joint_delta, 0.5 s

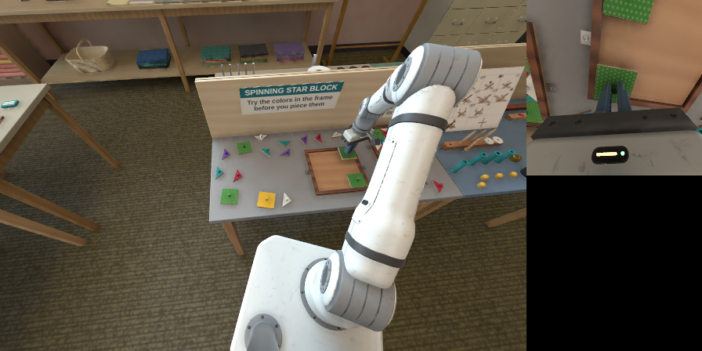R joints 5 47 94 0 40 -42, 638 -55 48, -1 0 -100, -59 81 1, 9. Torso joints 539. Base. Camera -9 168 736, 52 14 -84, 25 -97 0

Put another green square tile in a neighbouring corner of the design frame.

R500513501500485501491 B500500500
